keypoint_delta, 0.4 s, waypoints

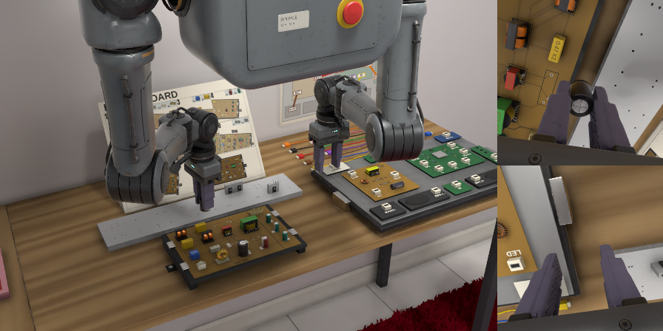R 192 747 1343, 0 100 0, -90 0 -45, 42. L -126 768 1207, 0 100 1, -58 -1 82, 23. Base. Camera 840, -1 49 87, 100 2 0

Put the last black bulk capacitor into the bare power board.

R500500500500500500500500500 L531499461531500483472499514 B500500500
